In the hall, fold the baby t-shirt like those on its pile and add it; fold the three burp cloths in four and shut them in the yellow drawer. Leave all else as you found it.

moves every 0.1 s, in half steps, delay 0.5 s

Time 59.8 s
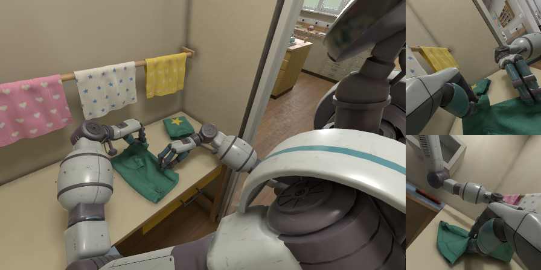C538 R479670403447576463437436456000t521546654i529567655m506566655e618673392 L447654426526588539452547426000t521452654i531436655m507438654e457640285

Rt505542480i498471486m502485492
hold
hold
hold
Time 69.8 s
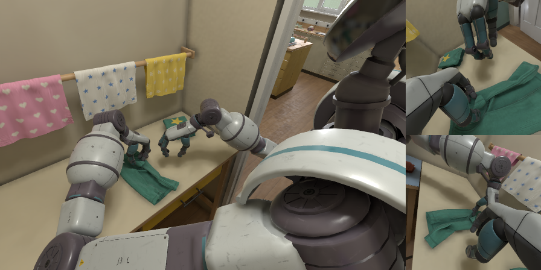C538 R486655412491600500401491493036t521530653i530586655m506586655e615659422 L446671413492599488443486419025t521465653i530420655m506420655e447627290

L497500495t500496500i500505500m500505500
L495500496t500496500i500505500m500506500
L495500496t500496500i500505500m500506500
L495500496t500496500i500506500m500506500
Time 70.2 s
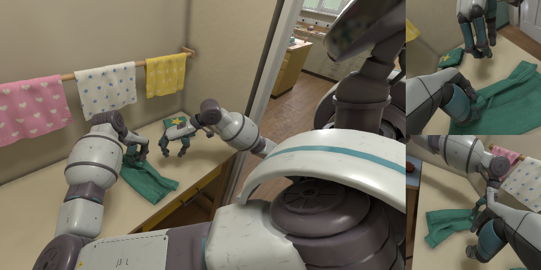C538 R486655412491600500401491493036t521530653i530586655m506586655e615659422 L445671412492599488443486419015t522461653i530425655m506426655e447627289

Lt499496500i500506500m500506500
Lt499496500i500506499m500505499
Lt500496500i500505499
Lt500495500m500501500
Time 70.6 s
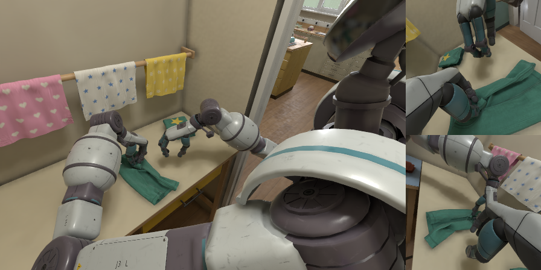C538 R486655412491600500401491493036t521530653i530586655m506586655e615659422 L444671411492599488443486419004t522456653i530431655m506433655e447627289

Lt500494500
Lt500494499
Lt500496499m500501500
Lt502482493i499513495m500506497
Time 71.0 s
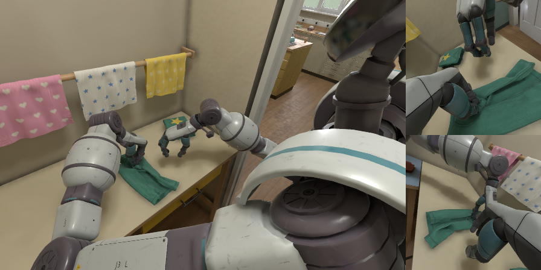C538 R486655412491600500401491493036t521530653i530586655m506586655e615659422 L443671411492599488443486419000t521453653i530437655m506439654e446627288

Lt504469486i498522490m501510494
Lt506461480i498528486m501513492
Lt506463481m502511493
hold
hold
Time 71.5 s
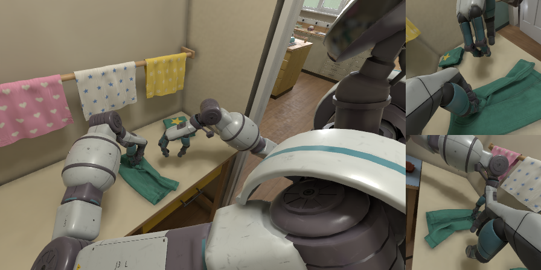C538 R486655412491600500401491493036t521530653i530586655m506586655e615659422 L443671411492599488443486419000t521450654i530437655m506440655e446627288

Lm502509495
Lt507465482
hold
hold
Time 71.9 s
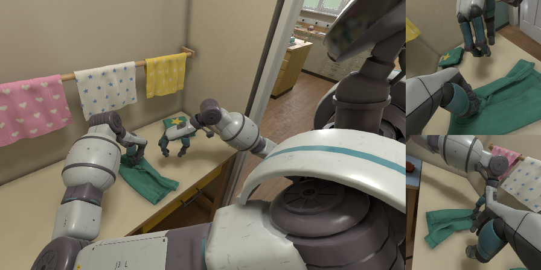C538 R486655412491600500401491493036t521530653i530586655m506586655e615659422 L443671411492599488443486419000t520447652i530438655m505442653e446627288

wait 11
L497500495505500497500
L492500491511500494500
L486500483515500489500
L484498481520500486500
L483500480522500484500
L483502480523500483500
L483502480524500484500
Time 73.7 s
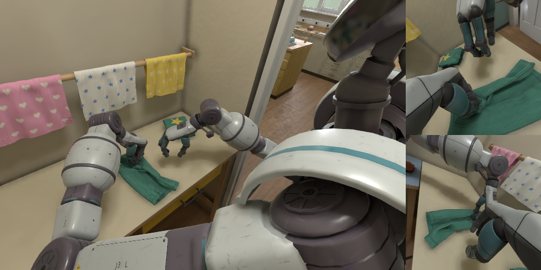C538 R486655412491600500401491493036t521530653i530586655m506586655e615659422 L443671410494599491443489419000t520447652i530438655m504443653e447628286

L483502480523500486500
L486500483518500489500e509510471
L489502488511500491500
L495502496507500495500
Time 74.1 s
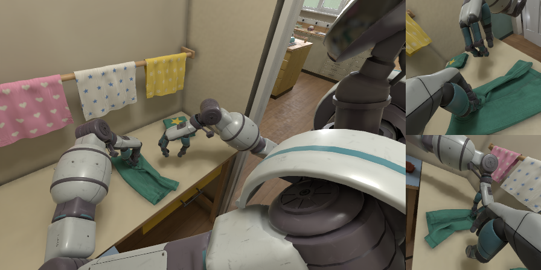C538 R486655412491600500401491493036t521530653i530586655m506586655e615659422 L440671407504600504442506418000t520447652i530438655m504443653e449631277

hold
hold
L500500500
hold
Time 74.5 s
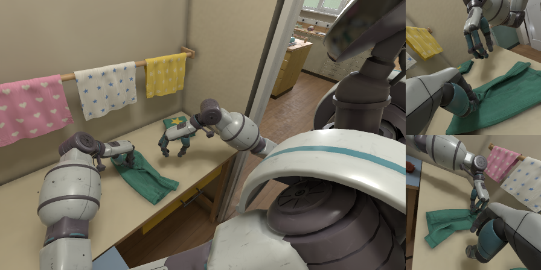C538 R486655412491600500401491493036t521530653i530586655m506586655e615659422 L437671404513597519444523421000t520447652i530438655m504443653e452634270

Lt501503501i500497500m501493502
Lm501492502
Lt501504500i501497500
L500498497t500508500i501493500m499491501
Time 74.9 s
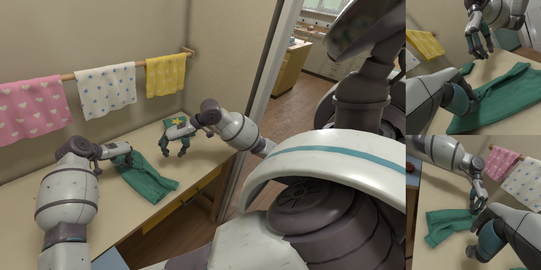C538 R486655412491600500401491493036t521530653i530586655m506586655e615659422 L437671403515597521444526421000t520447652i530438655m504443653e452634270

L498498496t501515500i501483502m500485501
Lt500517500i500483500m500484500
L497500497m501488500
L495498496t500506500i499496499
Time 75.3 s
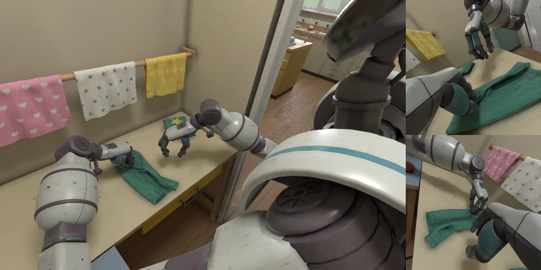C538 R486655412491600500401491493036t521530653i530586655m506586655e615659422 L437671403515597521444526421000t520449653i530434655m505436654e452634270

L494498495498500499500
L492498491497500500500t501500501
L486498485496498502500
L478496476493496505500i500501499
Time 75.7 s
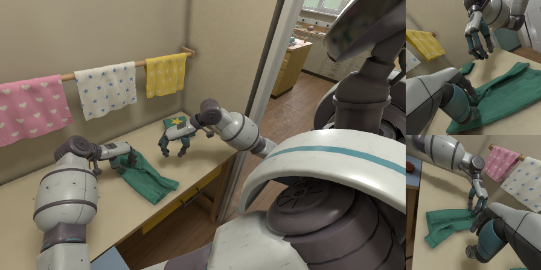C538 R486655412491600500401491493036t521530653i530586655m506586655e615659422 L437671403515597521444526421027t520466653i531417655m505419655e452634270

L474492469492494506500
L470490464492492506500
L466488460493490505500
L464486459496486502500
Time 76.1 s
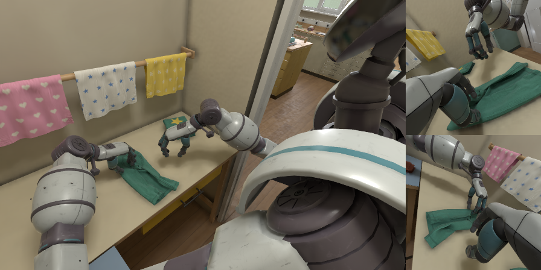C538 R486655412491600500401491493036t521530653i530586655m506586655e615659422 L435671401514597519444524420030t521468653i530416655m505417655e451633269

L467482458497484500500
L469478460497482500500
L469476460496482502500
L468472457497482503500
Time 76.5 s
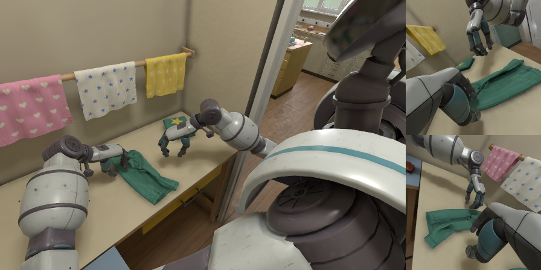C538 R486655412491600500401491493036t521530653i530586655m506586655e615659422 L428669393509598515448517416030t521467654i530417654m505417655e449630263

L466466450499482502500
L505494494502500501500 B500500500
hold
L501498493500500500500
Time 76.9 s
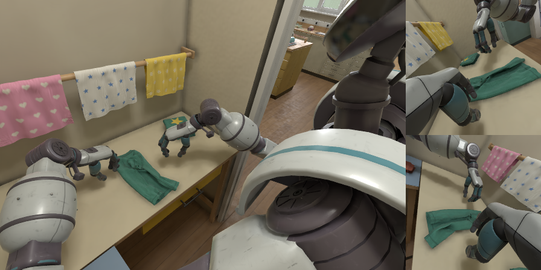C538 R486656413491600499401491493036t521530653i530586655m506586655e615659422 L422665386508599513459515410030t521467654i530417654m505417655e449627254

hold
hold
L502496494
Le509514505
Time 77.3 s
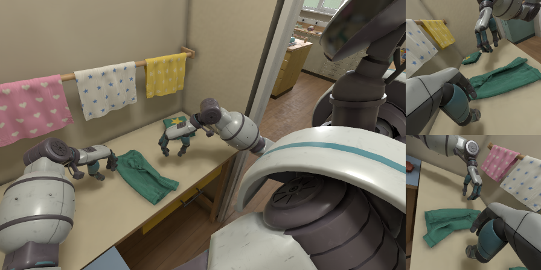C538 R486656413491600499401491494036t521530653i530586655m506586655e615659422 L422665386507599513460515410030t521467654i530417654m505417655e449627254

Le513522509
Le513522509
hold
hold
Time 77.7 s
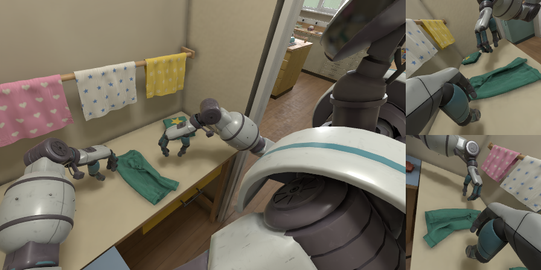C538 R486656413491600499401491493036t521530653i530586655m506586655e615659422 L422665386508599513460515410030t521467654i530417654m505417655e449627254

hold
hold
E503499
E519492
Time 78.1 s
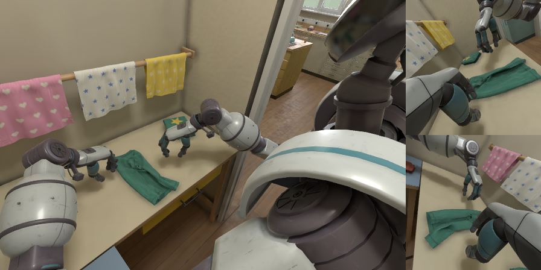C538 R487655412491600500401491493036t521530653i530586655m506586655e615659422 L422664385507599513460515410030t521467654i530417654m505417655e451630255

R500500500 E546480
E579465
L500500500 E610451
E635440
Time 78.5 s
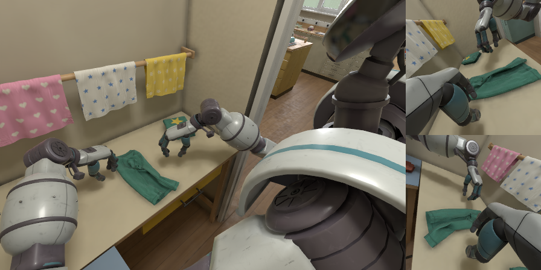C538 R487656412491600500401491493036t521530653i530586655m506586655e615659422 L422664385507599513460515410030t521467654i530417654m505417655e451630256

E650433
E656431
E651433
E635440
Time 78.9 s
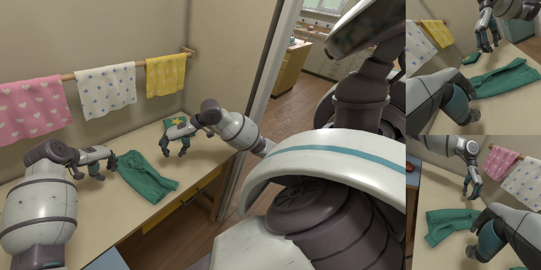C538 R487656412491600500401491493036t521530653i530586655m506586655e615659422 L422664386507599513460515410030t521467654i530417654m505417655e451630256

E610451
E577466
hold
hold
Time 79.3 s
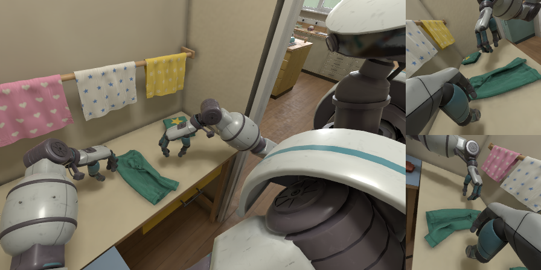C538 R487656412491600500401491493036t521530653i530586655m506586655e615659422 L422664385507599513460515410030t521467654i530417654m505417655e451630256

hold
hold
hold
hold
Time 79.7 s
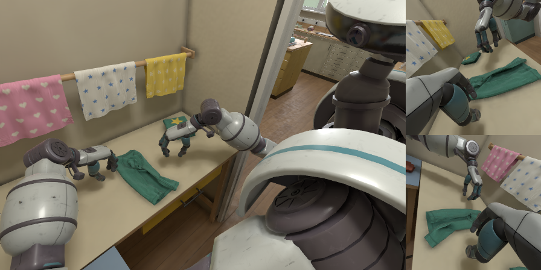C538 R487656412491600500401491493036t521530653i530586655m506586655e615659422 L422664385507599513460515410030t521467654i530417654m505417655e451630256

hold
E496501
E478509
E449522
E414538
E383552
E361561
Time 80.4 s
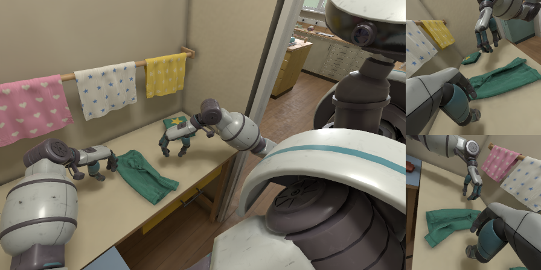C538 R487656412491600500401491493036t521530653i530586655m506586655e615659422 L422664385507599513460515410030t521467654i530417654m505417655e451630256

E350566
E352566
E365560
E390549
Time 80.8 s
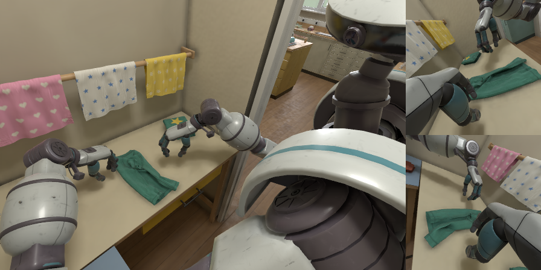C538 R487656412491600500401491493036t521530653i530586655m506586655e615659422 L422664385507599513460515410030t521467654i530417654m505417655e451630256

E423534
hold
hold
hold
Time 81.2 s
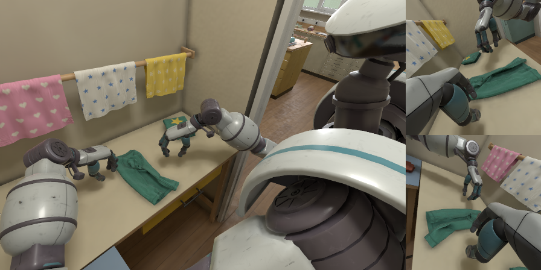C538 R487656412491600500401491493036t521530653i530586655m506586655e615659422 L422664385507599513460515410030t521467654i530417654m505417655e451630256

hold
hold
hold
hold
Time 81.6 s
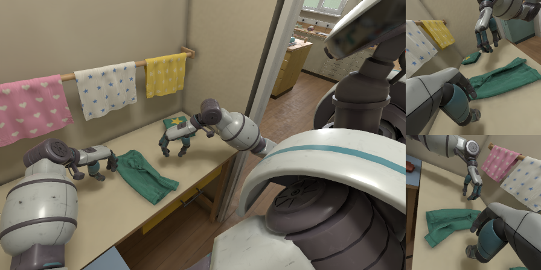C538 R487656412491600500401491493036t521530653i530586655m506586655e615659422 L422664385507599513460515410030t521467654i530417654m505417655e451630256

L504500507t500495500i500502501m500504500
L510500515t500494500i500505501m500506500
L517500522498500501500t500494499i500505500m500506499
L521500530497498503500t500495500i500507500m500505500
L527500537497498503500t501495499i500504499m500502499
L531502542494500502500t501486496i499509497m501504498
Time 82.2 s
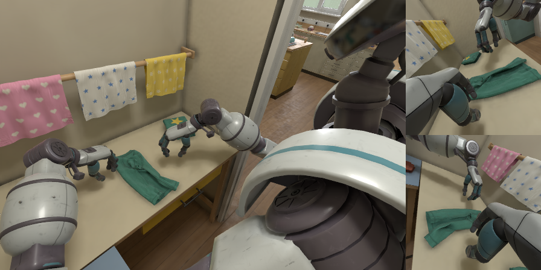C538 R487656412491600500401491493036t521530653i530586655m506586655e615659422 L423664386507599513460515410028t521466654i530417654m505418655e451630256

L532500546494500502500t500499500i500501500m500501500
L532498549495498504500t500495499i500505499m500502500
L532502549495498504500t501490497i500508498m500504499
L532500549495498504500t500504501i500498500m500500501
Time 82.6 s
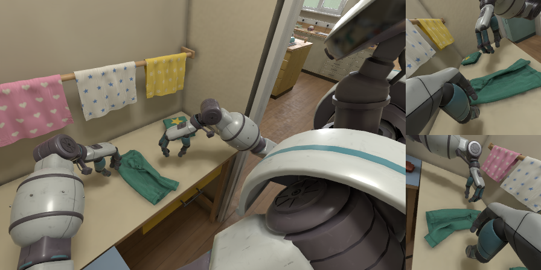C538 R487656412491600500401491493036t521530653i530586655m506586655e615659422 L427664392506599512460513409014t521459653i530425655m505424655e451632261

L534504550494500502500i500494502m500498501
L536510553494500502500
L533516553494500502500
L532520549494500502500
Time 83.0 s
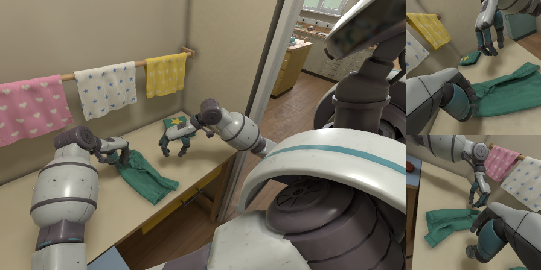C538 R487656412491600500401491493036t521530653i530586655m506586655e615659422 L434665402504600507461508408001t522451651i530432653m506427654e451633270

L522520534495500504500
L511522519497500503500
L504522507
L501522502
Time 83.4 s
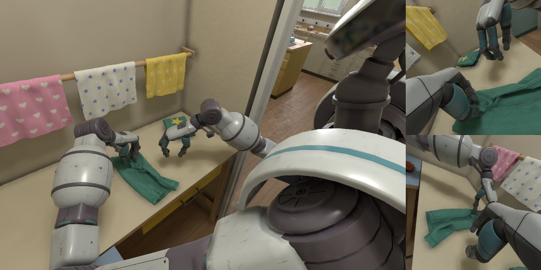C538 R487656412491600500401491493036t521530653i530586655m506586655e615659422 L441667413502600503461503408011t522458653i530426655m506426655e451634281

L500520500
L500518500
L500514500
L500510500
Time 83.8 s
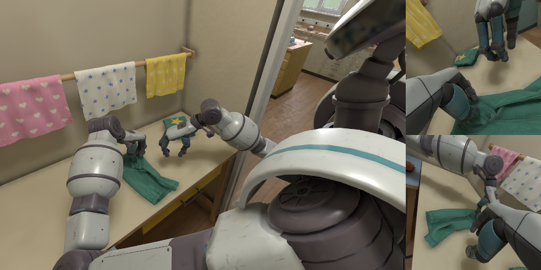C538 R487656412491600500401491493036t521530653i530586655m506586655e615659422 L444671418500600500461500408012t522458653i530426655m506425655e453635287

hold
hold
hold
hold
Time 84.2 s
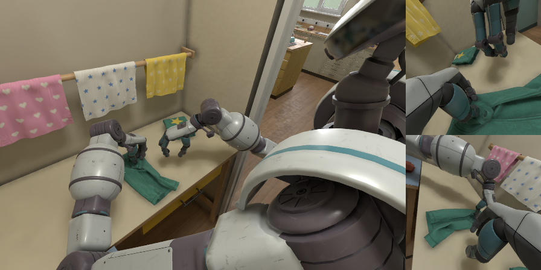C538 R487656412491600500401491493036t521530653i530586655m506586655e615659422 L444675418500600500461500408012t522458653i530426655m506426655e454637286

L499502498
hold
hold
L499500498i500500499
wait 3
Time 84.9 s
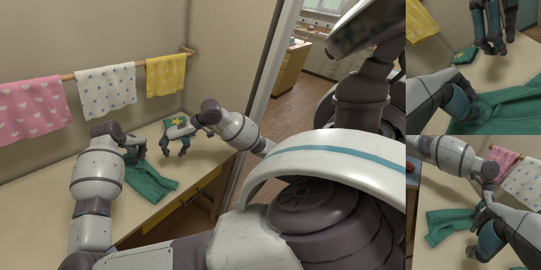C538 R487656412491600500401491493036t521530653i530586655m506586655e615659422 L444676418500600500461500408012t522458653i530426655m506426655e454637286

Li500500501
hold
Lt499501500
Lt499502501i500499500m500499500
L500502497t499506501i500495500m500495500
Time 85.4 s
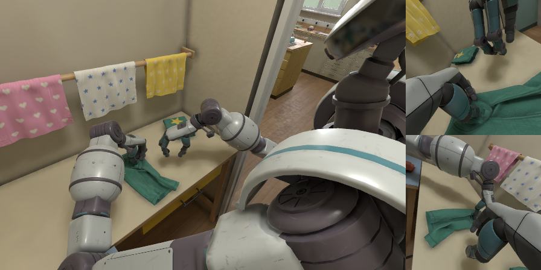C538 R487656412491600500401491493036t521530653i530586655m506586655e615659422 L444676417500600500461500408012t522458653i530426655m506426655e454637286

L499504496t500511500i500492500m500492500
L498506494t500515499i500489500m500490500
L498506494t500517499i500486500m500489500
L498504494t500518499i500483499m500489500
L498502494t501518499i500481499m500489500
L498502494t501517498i500481498m500489500
L498502494t500508500i500482499m500489500
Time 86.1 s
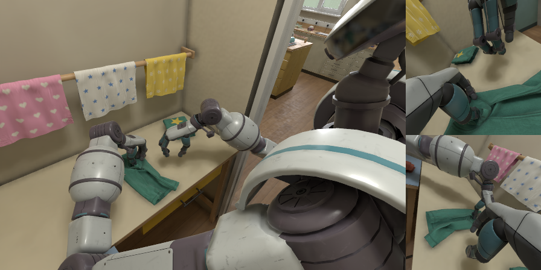C538 R487656412491600500401491493036t521530653i530586655m506586655e615659422 L444676417500600500461500408029t521468653i530419655m506418654e454637285

L498500494t500499501m500491500
L498500494t500500502i500500501m500498500
L499500496t500492501i500513502m500506500
L499500496t501482500i500521501m500510499
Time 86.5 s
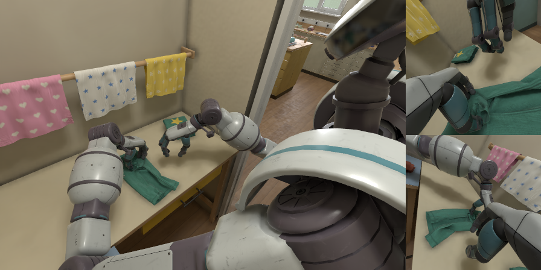C538 R487656412491600500401491493036t521530653i530586655m506586655e615659422 L443677415500600500461500408068t522489652i530397653m506404654e454637284

L496500495t501473497i500522499m500511498
L498500494t501480497i500516498m500510498
L498500494t500492499i500509499m500509500
L498500494t500501501m500507501
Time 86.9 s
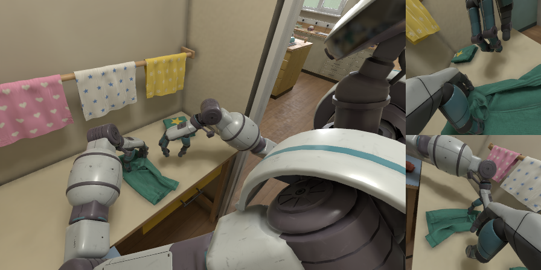C538 R487656412491600500401491493036t521530653i530586655m506586655e615659422 L443677414500600500461501408074t521490653i530392654m506399654e454637283

L498500494t499504501i500501501m500505501
L498500494m500504501
L498500494i500501501m500504501
L498500494t500502500m500503500
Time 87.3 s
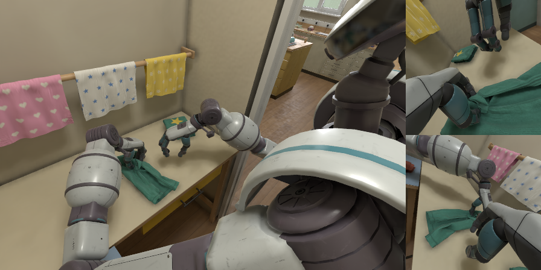C538 R487656412491600500401491493036t521530653i530586655m506586655e615659422 L442677413500600500461500408032t522466651i530414653m506412653e454637282

L498500494t500501501
L498500494m500502500
Lt500501501
L499502498
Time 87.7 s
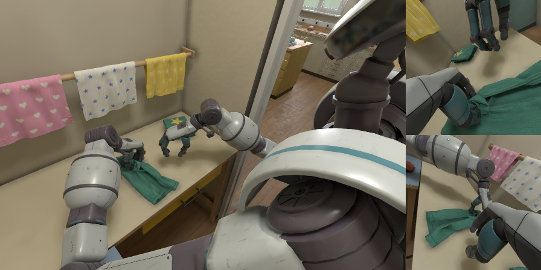C538 R487656412491600500401491493036t521530653i530586655m506586655e615659422 L442677412500600500461501408033t522470652i530415654m506418654e454637281

Lt500499500i500501500m500502500
Lt500499500
L500500500
Li500501500
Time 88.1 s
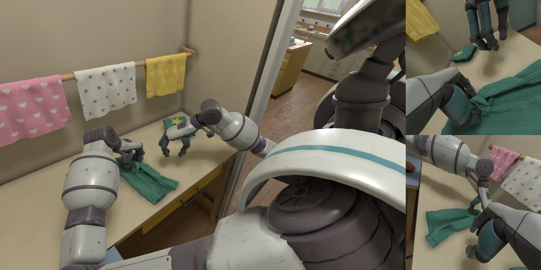C538 R487656412491600500401491493036t521530653i530586655m506586655e615659422 L441677411500600500461501408033t521471653i530416654m506420655e454637280

L500500500497500503500m500499500
L500498500494500502500t500499500i500499500m500496500
L501496502490502504500i500498500m500494500
L500496503487502506500i500498500
L501496504483502507500t500499500m500497500
L501494504480502510500
L500494506480504510500
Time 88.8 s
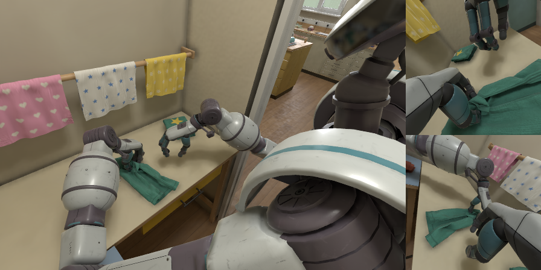C538 R487656412491600500401491493036t521530653i530586655m506586655e615659422 L441677411499600499461499408031t521471653i530417654m506421655e453636280

L501498507483504507500
L504500507488502505500
L505498509
L506500513
